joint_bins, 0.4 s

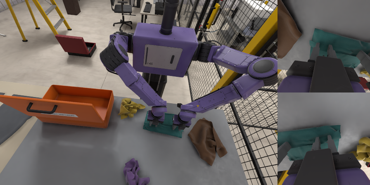R joints 113 -5 43 103 -58 -47 101, 378 17 887, 0 -1 -100, -1 -100 1, 27. L joints 116 32 32 122 -79 -49 92, 380 169 885, 0 -1 -100, 0 -100 1, 29. Torso joints 837. Base. Camera 748 -62 1657, -62 -5 -78, -14 99 4

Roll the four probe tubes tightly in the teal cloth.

127 127 127 127 127 129 128 73 126 127 128 127 126 129 128 80 128 128 128 128
